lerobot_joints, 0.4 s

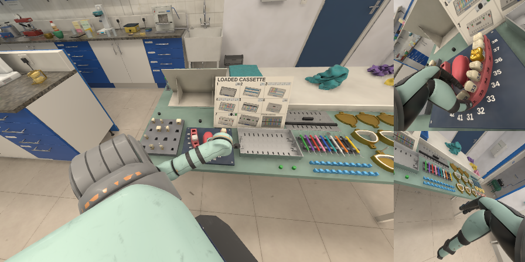R joints 35 -12 18 131 59 -164 57, 439 -225 1041, 0 0 -100, 100 0 0, 81, tips 13 -10 103, 18 89 104, 3 90 105. L joints 4 24 -10 115 36 -136 132, 371 359 830, 0 0 -100, -29 -96 0, 18, tips 13 -18 105, 13 -60 106, 5 -36 59. Torso joints 301. Base. Head 52 45. Camera 78 65 1430, 39 55 -74, 78 -62 -5
{"right_j1.pos": 35.4, "right_j2.pos": -12.3, "right_j3.pos": 17.9, "right_j4.pos": 130.6, "right_j5.pos": 59.0, "right_j6.pos": -164.1, "right_j7.pos": 56.7, "right_grip.pos": 100, "right_thumb_x.pos": 12.6, "right_thumb_y.pos": -10.3, "right_thumb_z.pos": 103.3, "right_index_x.pos": 17.8, "right_index_y.pos": 89.0, "right_index_z.pos": 104.3, "right_middle_x.pos": 3.4, "right_middle_y.pos": 89.6, "right_middle_z.pos": 105.3, "left_j1.pos": 4.0, "left_j2.pos": 23.7, "left_j3.pos": -10.1, "left_j4.pos": 114.7, "left_j5.pos": 36.3, "left_j6.pos": -135.7, "left_j7.pos": 132.2, "left_grip.pos": 22, "left_thumb_x.pos": 12.9, "left_thumb_y.pos": -17.9, "left_thumb_z.pos": 104.6, "left_index_x.pos": 12.9, "left_index_y.pos": -59.8, "left_index_z.pos": 105.6, "left_middle_x.pos": 5.5, "left_middle_y.pos": -36.5, "left_middle_z.pos": 59.5, "t1.pos": 301.4, "forward.pos": 0.0, "left.pos": 0.0, "turn_left.pos": 0.0, "pan.pos": 51.5, "tilt.pos": 44.9}

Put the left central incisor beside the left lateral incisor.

{"right_j1.pos": 35.5, "right_j2.pos": -12.5, "right_j3.pos": 18.0, "right_j4.pos": 130.6, "right_j5.pos": 59.0, "right_j6.pos": -164.3, "right_j7.pos": 56.7, "right_grip.pos": 100, "right_thumb_x.pos": 12.6, "right_thumb_y.pos": -10.3, "right_thumb_z.pos": 103.3, "right_index_x.pos": 17.8, "right_index_y.pos": 89.0, "right_index_z.pos": 104.3, "right_middle_x.pos": 3.4, "right_middle_y.pos": 89.6, "right_middle_z.pos": 105.3, "left_j1.pos": 4.6, "left_j2.pos": 20.5, "left_j3.pos": -5.2, "left_j4.pos": 120.0, "left_j5.pos": 39.2, "left_j6.pos": -143.7, "left_j7.pos": 130.0, "left_grip.pos": 21, "left_thumb_x.pos": 12.8, "left_thumb_y.pos": -18.3, "left_thumb_z.pos": 104.6, "left_index_x.pos": 12.9, "left_index_y.pos": -60.3, "left_index_z.pos": 105.5, "left_middle_x.pos": 5.5, "left_middle_y.pos": -37.0, "left_middle_z.pos": 62.2, "t1.pos": 301.0, "forward.pos": 0.1, "left.pos": -0.3, "turn_left.pos": 0.0, "pan.pos": 51.5, "tilt.pos": 44.9}
